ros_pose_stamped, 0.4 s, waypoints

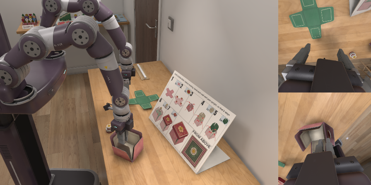R 451 -184 111, 0 -1 -100, -47 -88 1, 13. L 440 197 140, 0 0 -100, -1 -100 0, 94. Base. Camera 551 -922 835, -3 84 -55, 100 4 -1
right_pose: {position: {x: 0.4506, y: -0.1838, z: 0.1113}, orientation: {x: 0.970, y: -0.243, z: -0.002, w: 0.003}}
right_gripper: {position: 0.0134}
left_pose: {position: {x: 0.4404, y: 0.1967, z: 0.1397}, orientation: {x: 1.000, y: -0.003, z: -0.001, w: 0.001}}
left_gripper: {position: 0.0936}
base: {forward: 0.0000, left: 0.0000, turn_left: 0.000}

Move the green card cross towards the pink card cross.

right_pose: {position: {x: 0.4496, y: -0.1836, z: 0.1419}, orientation: {x: 0.970, y: -0.244, z: -0.004, w: 0.003}}
left_pose: {position: {x: 0.4399, y: 0.1968, z: 0.1400}, orientation: {x: 1.000, y: -0.003, z: -0.001, w: 0.001}}
base: {forward: 0.0000, left: 0.0001, turn_left: 0.000}
